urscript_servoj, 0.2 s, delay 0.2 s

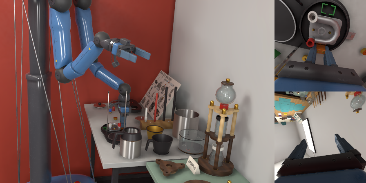R joints 30 -1 137 0 -59 0, 507 -463 546, 85 -49 -21, 50 87 0, 94. L joints -32 7 65 0 -72 52, 394 19 38, 0 0 -100, -33 94 0, 27. Torso joints 845. Base. Camera 593 -1808 781, -6 96 -28, 99 9 7
servoj([0.5266, -0.0135, 2.3988, 0.0057, -1.0227, -0.0028]) # right
rq_move(0) # right
servoj([-0.5597, 0.1239, 1.1335, -0.0016, -1.2602, 0.8991]) # left
rq_move(183) # left
set_torso([0.845])
set_base([0.000, 0.000, 0.0000])

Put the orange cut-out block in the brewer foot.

servoj([0.5209, -0.0011, 2.3831, -0.0012, -1.0235, 0.0007]) # right
servoj([-0.5569, 0.1559, 1.0318, 0.0002, -1.1895, 0.8959]) # left
rq_move(255) # left
set_torso([0.844])
